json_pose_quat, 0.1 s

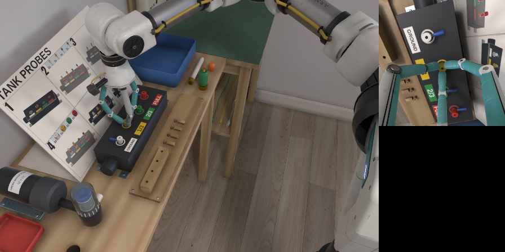R 634 -95 79, 0 0 -100, 81 -59 0, 9, tips 0 -10 199, 11 5 199, -8 6 199. Base. Camera 204 397 741, 29 -61 -73, -90 -44 1
{"arm": {"position": [0.634, -0.095, 0.079], "rotation": [0.000, -0.891, -0.454, 0.001], "gripper": 0.009, "thumb": [0.000, -0.010, 0.199], "index": [0.011, 0.005, 0.199], "middle": [-0.008, 0.006, 0.199]}, "base": [0.000, 0.000, 0.000]}

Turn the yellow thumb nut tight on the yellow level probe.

{"arm": {"position": [0.635, -0.094, 0.080], "rotation": [0.001, -0.991, -0.135, -0.001], "gripper": 0.000, "thumb": [0.000, 0.002, 0.194], "index": [-0.007, -0.004, 0.191], "middle": [0.008, -0.004, 0.191]}}
